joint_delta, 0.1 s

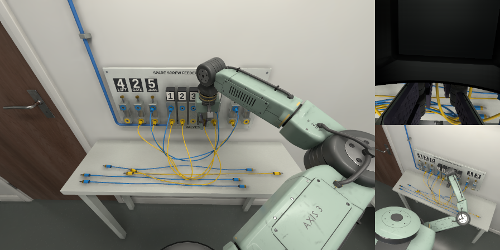R joints 64 106 -74 104 101 -92 41, 736 -73 186, 22 -1 -98, 4 -100 1, 12. Torso joints 599. Base. Head 0 38. Camera 240 0 562, 79 0 -61, 0 -100 0

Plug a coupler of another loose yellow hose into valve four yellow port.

R490496494485482513495491 B500500500
